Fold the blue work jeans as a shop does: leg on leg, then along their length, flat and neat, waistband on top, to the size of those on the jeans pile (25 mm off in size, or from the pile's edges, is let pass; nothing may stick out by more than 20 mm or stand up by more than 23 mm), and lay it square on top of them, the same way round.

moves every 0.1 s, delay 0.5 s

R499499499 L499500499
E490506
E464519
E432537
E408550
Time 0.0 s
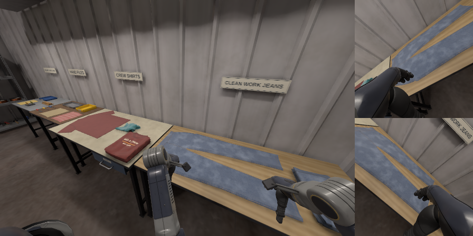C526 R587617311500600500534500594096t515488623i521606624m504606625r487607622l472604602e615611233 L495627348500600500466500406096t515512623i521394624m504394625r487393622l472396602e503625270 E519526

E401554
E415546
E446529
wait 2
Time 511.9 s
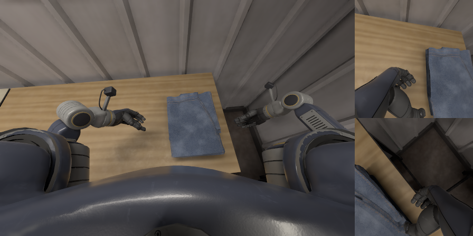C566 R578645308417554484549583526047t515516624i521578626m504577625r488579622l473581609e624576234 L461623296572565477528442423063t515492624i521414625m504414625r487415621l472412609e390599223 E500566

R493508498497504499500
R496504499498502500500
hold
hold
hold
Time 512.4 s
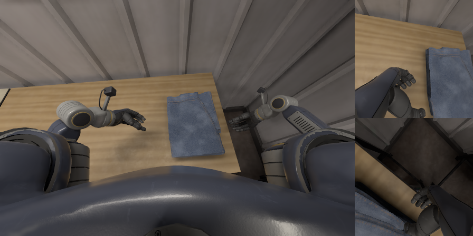C566 R574653308416554492553584507047t515516624i521578626m504577625r488579622l473581609e623580237 L461623295572565477528442423063t515492624i521414625m504414625r487415621l472412609e390599223 E500566

R495500498500500501500
R490501497500500502500e500501501
R488502498500500503500
R488502498
R488502498501500502500
R488501498501499503500
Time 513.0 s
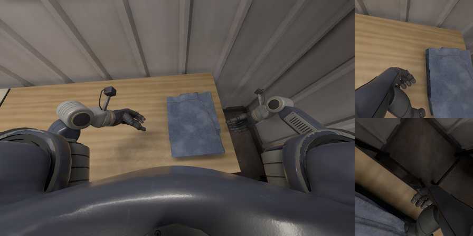C566 R572655308416553492553585504047t515516624i521578626m504577625r488579622l473581609e623581238 L461623296572565477528442423063t515492624i521414625m504414625r487415621l472412609e390599223 E500566

R488501497500499503500
R488500497499500502500
R489500498500500502500
R489500498500500502500
hold
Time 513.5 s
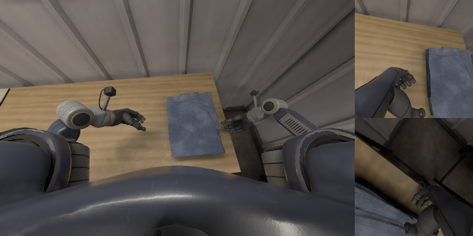C566 R566656307413549492549587505047t515516624i521578626m504577625r488579622l473581609e622583239 L461623295572565477528442423063t515492624i521414625m504414625r487415621l472412609e390598223 E500566

R497499499
R498497499
R497495499
R496494499
R496493498
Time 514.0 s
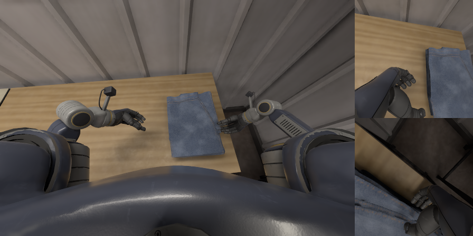C566 R560656307412546492546589504047t515516624i521578626m504577625r488579622l473581609e621585239 L461623296573565477528442423063t515492624i521414625m504414625r487415621l472412609e390598223 E500566

R497493498
R497493499
R496494499
R495495499
R497496499
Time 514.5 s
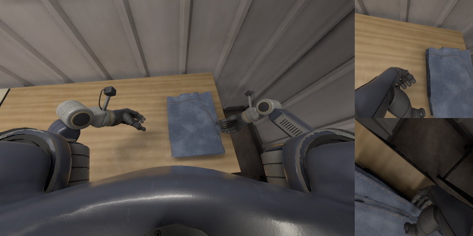C566 R559653306412546491546589505047t515516624i521578626m504577625r488579622l473581609e621584239 L461623295573565477528442423063t515492624i521414625m504414625r487415621l472412609e390598223 E500566

R499498499
hold
hold
R500501499500500501500t500505500i500494500m500495500r500495500l500494500
R500502499
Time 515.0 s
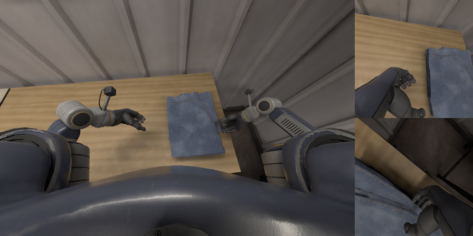C566 R557651306412546491546589505047t515516624i521578626m504577625r488579622l473581609e622584240 L461623296573565477528442423063t515492624i521414625m504414625r487415621l472412609e390598223 E500566

R500503499t500505500i500494500m500495500r500495500l500495500e500499502
R500503499t500504500i500494500m500495500r500495500l500495500
R501502499t500504500i500494500m500495500r500495500l500495500
R501502499t500504500i500494500m500495500r500495500l500495500
R501503499t500505500i500494500m500495500r500495500l500495500
R500503499t500505500i500494500m500495500r500495500l500495500
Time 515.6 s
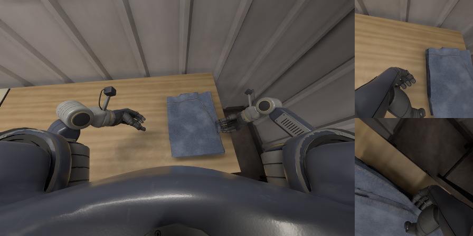C566 R557652306411545491545589504037t515520625i521572626m504572625r488574622l473575609e622584240 L461623295572565477528442423063t515492624i521414625m504414625r487415621l472412609e390599223 E500566

R500502499t500505500i500494500m500495500r500494500l500495500
R500502499t500505500i500493500m500495500r500494500l500496500
R500502499t500505500i500493500m500495500r500494500l500496500
R501502499t500505500i500493499m500495500r500494500l500496500
R501502499t500505500i500493499m500495500r500494500l500496500
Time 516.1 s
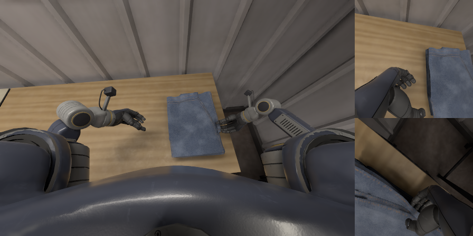C566 R557653306411545491545589504022t515527625i521563626m504564625r488566622l473567609e621585240 L461623296573565477528442423063t515492624i521414625m504414625r487415621l472412609e390599223 E500566

R501502499t500506500i500494499m500495500r500494500l500496500
R501503499t500506500i499495499m500495500r500494500l500496500
R501502499t500506500i499496499m500495500r500494500l500496500
R501501499t500508500m500495500r500495499l500495500
Rm500494499l500495500
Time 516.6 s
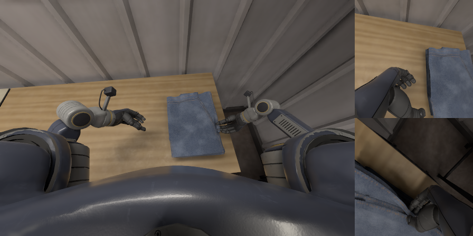C566 R558655306411545491545589504005t515534625i522552625m504556625r488556622l473560609e621585240 L461623296573565477528442423063t515492624i521414625m504414625r487415621l472412609e390599223 E500566

Rt500510497i500494498m500498499l500494500
Rt501517494i499490496m500496497r500499500
Rt502523492i498487495m500493497
hold
hold
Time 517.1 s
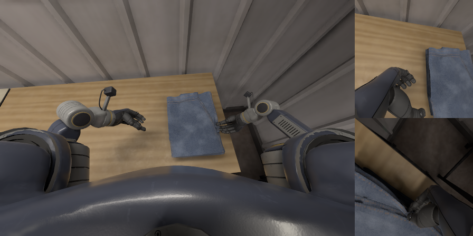C566 R559656306411545491545589504000t515537626i521552626m504551626r488548622l473554609e621586240 L461623296573565477528442423063t515492624i521414625m504414625r487415621l472412609e390599223 E500566

hold
hold
hold
hold
R499499499
hold
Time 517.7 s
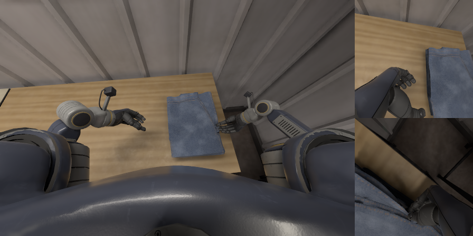C566 R558656306411545491545589504000t513539626i520551626m503549626r488547621l473549609e621586240 L461623295573565477528442423063t515492624i521414625m504414625r487415621l472412609e390599223 E500566

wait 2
R500500497
R501500496
R501499495
R502499494
R503500493
R503500493
R503499493
R503499493
R502499495
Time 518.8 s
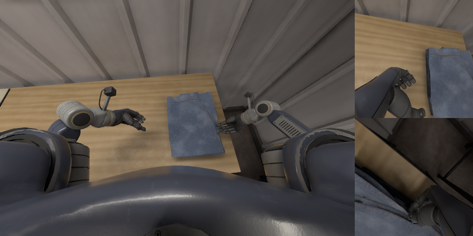C566 R559656305411545491545589504000t513539626i520551626m503549626r488547621l473549609e621585238 L461623295573565477528442423063t515492624i521414625m504414625r487415621l472412609e390598223 E500566

R501499496
hold
hold
hold
L504501501e496498506
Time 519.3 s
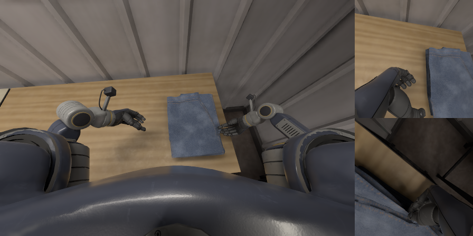C566 R560656302411545492545589504000t514539626i520552626m503549626r488547621l473549609e621584234 L461623295573565477527442423063t515492624i521414625m504414625r487415621l472412609e390598223 E500566

L509503504500499501500e492497517
L514505508500499502500e490498528
L518505510500499503500e495503535
L521507512499499503500e502510540
L523508514499499503500e508516541
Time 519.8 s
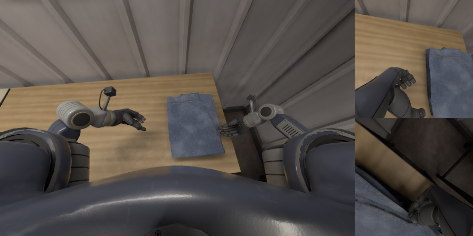C566 R561655302411545491545589504000t514539626i520552626m503549626r488547621l473549609e621584234 L462623296573565477527442423063t515492624i521414625m504414625r487415621l472412609e390598224 E500566

L523508514500498504500e516521539
R501499498500501500500 L523508513500498504500e519519537
L524509512500499504500e518513537
R500500499 L523509513500499504500e518509536
L523509513500498503500e520507534
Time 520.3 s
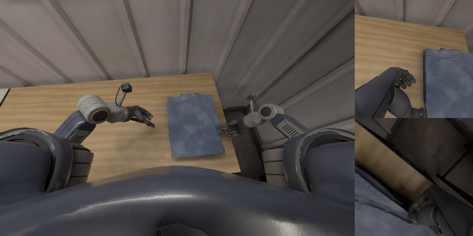C566 R561656301411545491545589504000t514539626i520552626m503549626r488547621l473549609e621584234 L473628303569569477532443425063t515492624i521414625m504414625r487415621l472412609e389602244 E500566

L523510512499498503500
L524512511499498504500
L523513510500499504500
L523513509500499504500
L523513509500498504500
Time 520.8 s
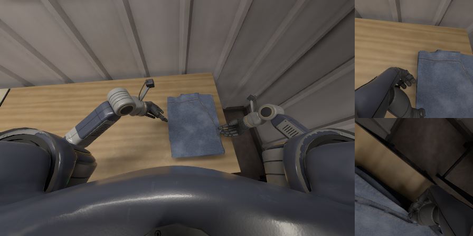C566 R561656302411545492545589504000t514539626i520552626m503549626r488547621l473549609e621584234 L485633310565573478538444426063t515492624i521414625m504414625r487415621l472412609e399609264 E500566

L521513508500498503500e519499521
L517512506500498503500
L512510504
L508508501500499501500
L503504499
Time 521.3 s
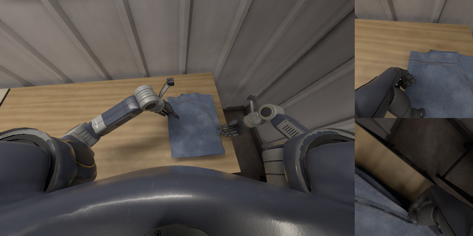C566 R561656301411545492545589504000t514539626i520552626m503549626r488547621l473549609e621584234 L498640317559578479545447428063t515492624i521414625m504414625r487415621l472412609e412611279 E500566

hold
L499500499
hold
hold
L499499499
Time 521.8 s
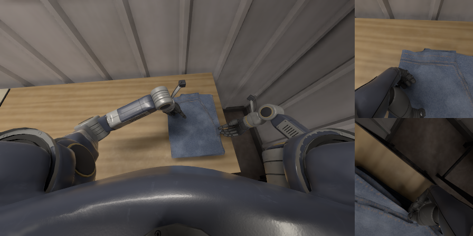C566 R561656301411545492545589504000t514539626i520552626m503549626r488547621l473549609e620584233 L505646319557580480548448430063t515492624i521414625m504414625r487415621l472412609e418611284 E500566

hold
L498499500
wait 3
L499500499
L499502498
L499503498
L499504499
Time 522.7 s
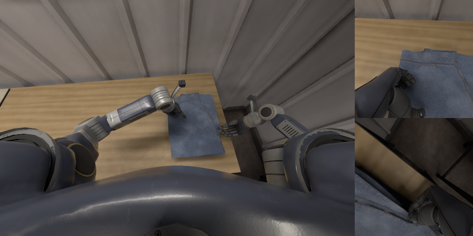C566 R561656301411545492545589504000t514539626i520552626m503549626r488547621l473549609e621584233 L504646319557580480548448429063t515492624i521414625m504414625r487415621l472412609e417611284 E500566

L500504499
L500504499
L500504498
L499503498
L499503499
L499504499
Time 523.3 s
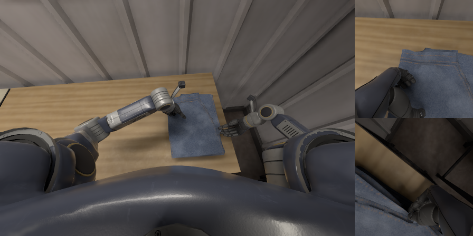C566 R561656301411545492545589504000t514539626i520552626m503549626r488547621l473549609e621584234 L504647319557580480548448429063t515492624i521414625m504414625r487415621l472412609e417612283 E500566

L499504499
L499503499
L499503499500501500500
L500504499
L500504499
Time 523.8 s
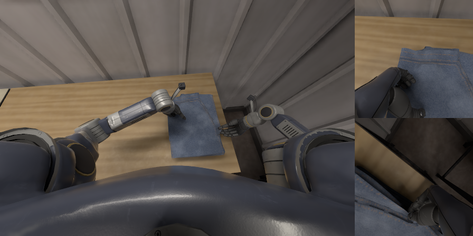C566 R561656301411545492545589504000t514539626i520552626m503549626r488547621l473549609e621584234 L504650319557580480548448429063t515492624i521414625m504414625r487415621l472412609e417613282 E500566

L499504499r501499501
L499499499
Lr500497501
Ll500499500
Lr500497500
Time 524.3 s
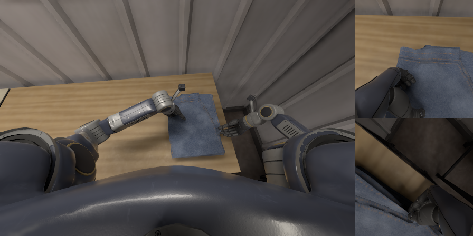C566 R561656301411545492545589504000t514539626i520552626m503549626r488547621l473549609e621584234 L504652319556580479547448429063t515492624i521414625m504415625r487416621l472412609e417613281 E500566

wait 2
R499499498 L500500499500500500500r500497500
R499499496
R499500494 Lr500497500
R499500493
R498499492 Lr500496500
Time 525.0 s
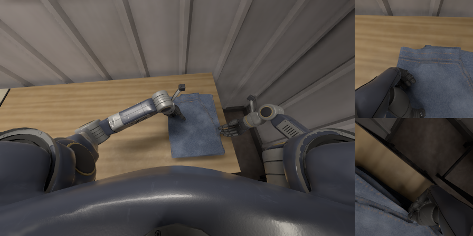C566 R561656302411545492545589504000t514539626i520552626m503549626r488547621l473549609e621584234 L504652319556580479548448429063t515492624i521414625m504414625r488415622l473412609e417613281 E500566

R498499492
R499499492500499500500
R499499492
R499500494
R499500495
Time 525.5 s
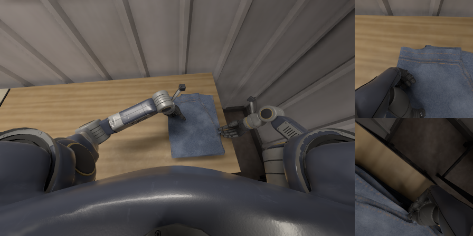C566 R560656299411545492545589504000t514539626i520552626m503549626r488547621l473549609e620584231 L504652319556580479548448429063t515492624i521414625m504414625r488414622l473412609e417613281 E500566

hold
hold
hold
Lr500496500
hold
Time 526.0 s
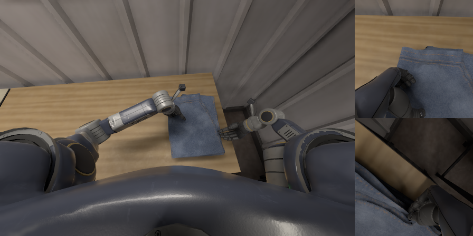C566 R560656296411545492545589504000t514539626i520552626m503549626r488547621l473549609e620584229 L504652319556580479548448429063t515492624i521414625m504414625r488414622l473412609e417613281 E500566

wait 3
R500499501
R501499504
R502499505 Lr500496500
R502499505
R501500506
R501500506500500499500
R501499506
R501499506
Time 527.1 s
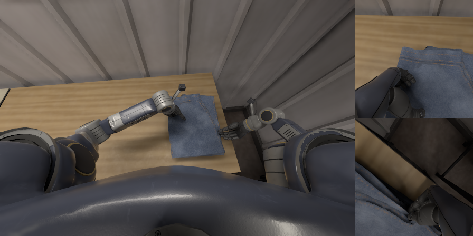C566 R560656298411545491545589504000t514539626i520552626m503549626r488547621l473549609e620584230 L504652319556580479548448429063t515492624i521414625m504414625r488414622l473412609e417613281 E500566

hold
hold
hold
R500498499t503518495i500491497m501497498r500503501l499503501
R501497500t502502499i501505501m501510500r499511501l497511502
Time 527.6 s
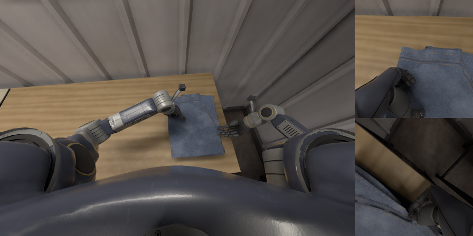C566 R561656301412546491546589504000t514539626i520552626m503549626r488547621l473549609e621584234 L504652319556580479548448429063t515492624i521414625m504414625r488414622l473412609e417613281 E500566

R501496500t501483499i501522501m500526501r499523502l498523501
R501496499t502482499i500523500m501524499r499530501l500524500
R501496499t500478499i500520498r501520499
R501495500t500488499m501507499r501508498l502508499
R501495500r501501499l501505499
R500496500l501503499
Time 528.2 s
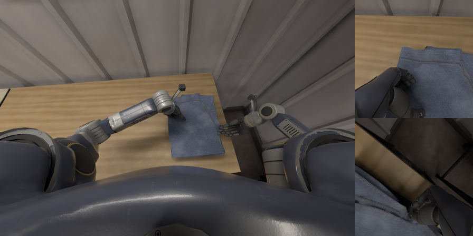C566 R562655302412546491546589504001t514539626i521554627m503555626r487554622l471556611e621584234 L504652319556580479548448429063t515492624i521414625m504414625r488414622l473412609e417613281 E500566

R500496500501500501500
R500496499
R500498499
hold
hold
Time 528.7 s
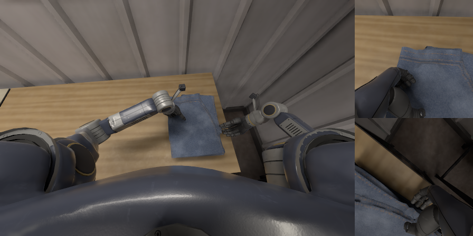C566 R563653302412546491546589504047t515516625i521578626m504578626r487578622l472579610e621583234 L504652319556580479548448429063t515492624i521414625m504414625r488414622l473412609e417613281 E500566

hold
hold
R502499499 L499495499t500495500i500505500m500505500r500504500l500504500
R505500499500500499500 L499489499500500499500r500505500
R509500499500500498500 L500483500t500495500i500505500m500505500l500504500
R511500500500500498500 L500477501t500496500i500504500m500504500r500505500l500504500
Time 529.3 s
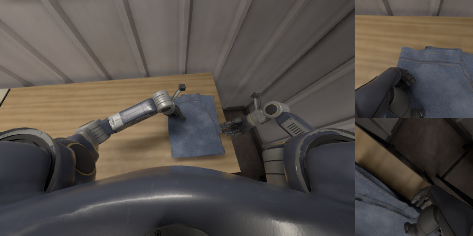C566 R563652302411545492545589505047t515516624i521578626m504578626r488578622l473580609e621583233 L504652319556580479548448429063t515492624i521414625m504414625r488414622l473412609e417613281 E500566

R512500502500501497500e503493503 L500476506499501500500i500502500m500501500r500506500l500506500
R512500503500500496500 L500477512499504500500t500492500i500505500m500502500r500506500l500506500
R510500504500500496500 L501482520498507500500t500499500i500501500m500501500r500501500l500500499e502483523
R506500505500500497500 L501487526497509500500t500493499i500504499m500504499r500498500l500498500e503480524
R504500505500500497500 L502490529497511500500t500502500i500499500m500501500
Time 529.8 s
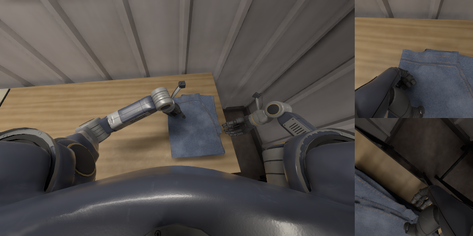C566 R567652302412547492547588505047t515516624i521578626m504578626r488578622l473580609e621582232 L504644319557580479548448429051t515487624i521421625m504420625r488419622l473417609e418612284 E500566

R503500504 L502491529497511500500
R502500502501500498500 L503493529497510500500
R502499501 L504495529498510500500i500499500
R501499500500500499500 L506498529498510500500
L508501529497509499500
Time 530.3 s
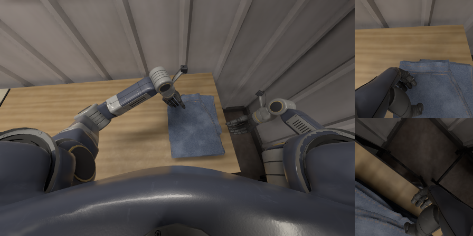C566 R572653305415553492553585504047t515516624i521578626m504578626r488578622l473580609e623579235 L505635333551579466536444425043t515481624i521424625m504423625r488422622l473420609e420603295 E500566

L510504528497508499500e520484517
L511506527497508499500e523483516
L511509526497508499500
L510512522498506499500
L506516511499503500500
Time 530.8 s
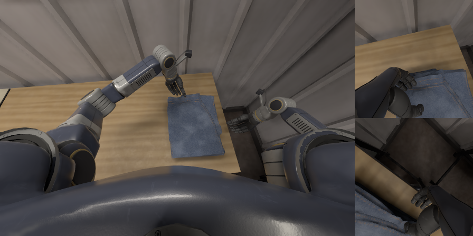C566 R573653306416554492554584505047t515516624i521578626m504578626r488578622l473580609e623579236 L509634349544576452521439424046t515484624i521422625m504423625r488422622l473420609e428594306 E500566

L501519500500501500500
R498499499 L499517493
L498511491
L499504494
hold
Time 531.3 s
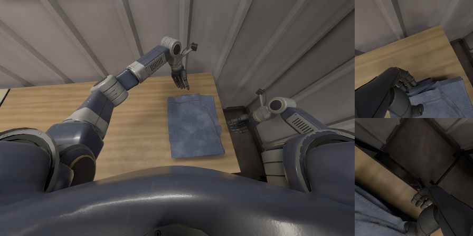C566 R573653306416554492554584505047t515516624i521578626m504578626r488578622l473580609e623579236 L514640359539573443512435425046t515484624i521422625m504423625r488422622l473420609e441588312 E500566

hold
L502501498500502502500
L504502496500504503500
L504502495500504504500
L505502495500504504500
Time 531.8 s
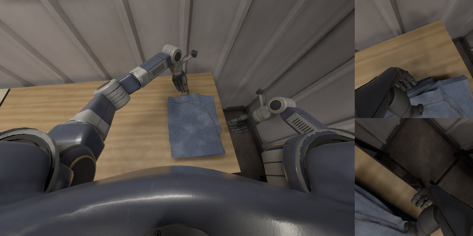C566 R573653306416554492554584505047t515516624i521578626m504578626r488578622l473580609e623579236 L514645357539573443512435425046t515484624i521422625m504423625r488422622l473420609e441591310 E500566

L505503496500504504500
L504503496499504504500
L502505495500502503500
L500508495
L499506496500500500500
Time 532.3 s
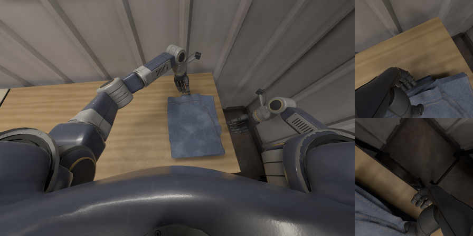C566 R573653306416554492554584505047t515516624i521578626m504578626r488578622l473580609e623579236 L517647356531575441511436424046t515484624i521422625m504423625r488422622l473420609e445589311 E500566

hold
L500499495
L500499492
L500499491
L499498492
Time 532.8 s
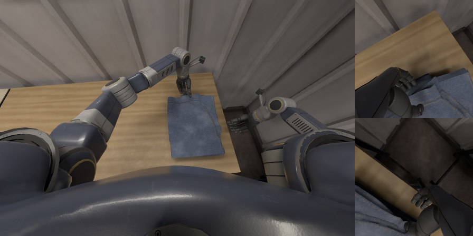C566 R573653306416554492554584505047t515516624i521578626m504578626r488578622l473580609e623579236 L518650354526576440511436424046t515484624i521422625m504423625r488422622l473420609e448589311 E500566

hold
hold
Lr500501500
hold
hold
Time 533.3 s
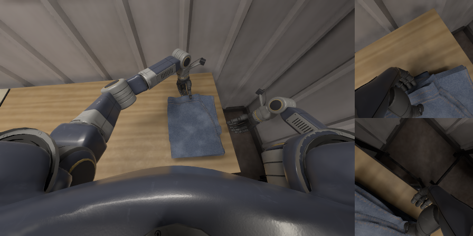C566 R573653306416554492554584505047t515516624i521578626m504578626r488578622l473580609e623579236 L518650351526576440511436424046t515484624i521422625m504422625r488421622l473420609e446591310 E500566

hold
L499499503
L498499508
L498500510
L498501509
L499503506
L499504502
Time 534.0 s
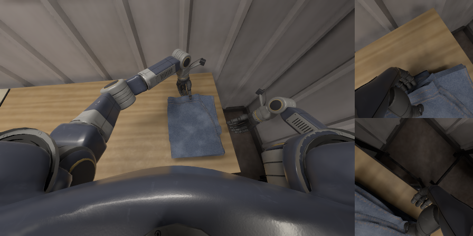C566 R573653306416554492554584505047t515516624i521578626m504578626r488578622l473580609e623579236 L518649351526576440511436424047t515484624i521422625m504422625r488422622l473420609e447590311 E500566

L498503500
hold
L499500496e498498501
L500500493
L500499492
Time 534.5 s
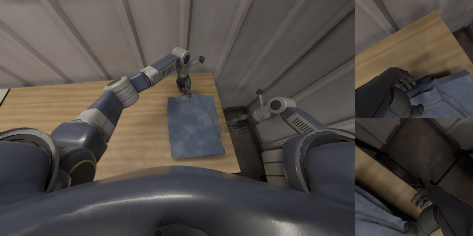C566 R573653306416554492554584505047t515516624i521578626m504578626r488578622l473580609e623579236 L518651356526575440511436424046t515484624i521422625m504422625r488422622l473420609e450589311 E500566

L500499490
L500499489
L499500490
L499500493
hold
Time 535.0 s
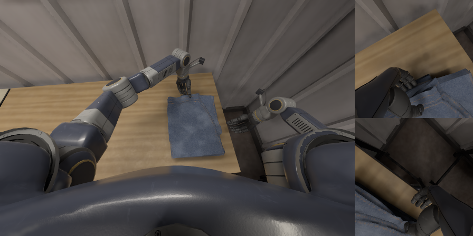C566 R573653306416554492554584505047t515516624i521578626m504578626r488578622l473580609e623579236 L518652354526575440511436424046t515484624i521422625m504422625r488422622l473420609e448589311 E500566

hold
hold
L500498494499500499500
L500497491
L500496492
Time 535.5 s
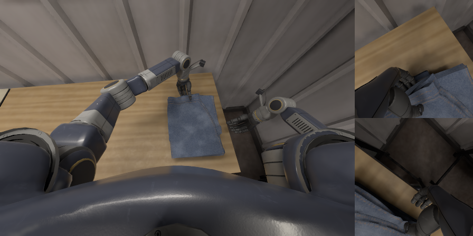C566 R573653306416554492554584505047t515516624i521578626m504578626r488578622l473580609e623579236 L518651351526576440511436424047t515484624i521422625m504422625r488422622l473420609e446591310 E500566

L499493494m500499500r499500500
L499492496
L499492498
L499492497
L500493495
L500495492r501500500
L500497490m500501500
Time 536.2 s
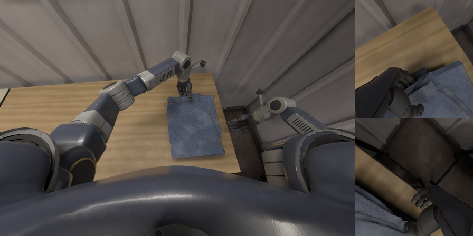C566 R573653306416554492554584505047t515516624i521578626m504578626r488578622l473580609e623579236 L518649348526575439511435424047t515484624i521422625m504422625r487422622l473420609e444591310 E500566

L500499491
L499500493
L499500495r500501500
Lm500502500
hold
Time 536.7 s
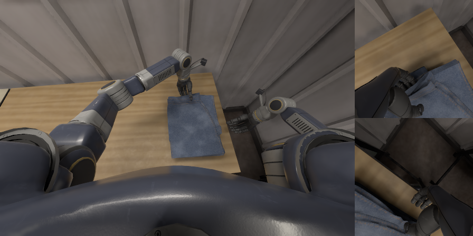C566 R573653306416554492554584505047t515516624i521578626m504578626r488578622l473580609e623579236 L519646345526575439511435424047t515484624i521422625m504421625r487421622l473420609e443592310 E500566

hold
hold
hold
L499500499501500500500t500498500i500503500m500503500r500503500l500501500
L499501500t500495500i500505500m500505500r500505500l500504500
L499501500502500500500i500505500m500505500r500505500
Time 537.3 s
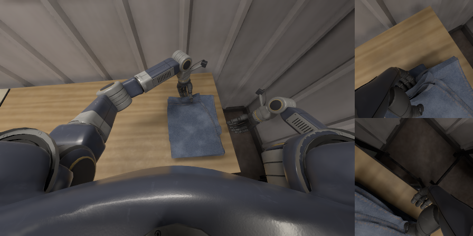C566 R573653306416554492554584505047t515516624i521578626m504578626r488578622l473580609e623579236 L519646343526575439511435425047t515484624i521422625m504422625r488422622l473420609e442592309 E500566

L499501500502500500500t500496500i500505500m500505500r500505500l500504500
L498501500502500501500t500496500i500505500m500505500r500505500l500504500
L498501500502500501500t500496500i500505500m500505500r500505500l500504500
L499501500502500500500t500496500i500505500m500505500r500505500l500504500
L499502500502500500500t500496500i500505500m500506500r500505500l500504500e498498501
L499501500502500500500t500496500i500505500m500506500r500505500l500505500
L498500500502499500500t500495500i500505500m500506500r500505500l500505500
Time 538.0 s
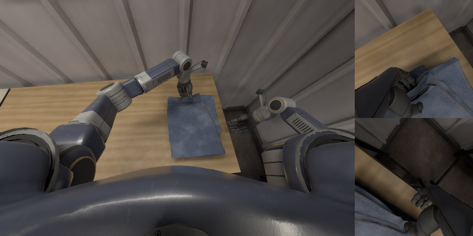C566 R573653306416554492554584505047t515516624i521578626m504578626r488578622l473580609e623579236 L519647344525577442511438422034t515478624i521429625m504429626r488428622l473425609e442593309 E500566

L498501500t500495500i500505500m500506500r500506500l500505500
L499502501501500500500t500495500i500505500m500506499r500506500l500505500
L499502501t500495500i500506500m500507499r500506500l500505500
L499501501t500494500i500506500m500506500r500506499l500506500
L499501501t500494500i500507500m500506500r500507499l500506500
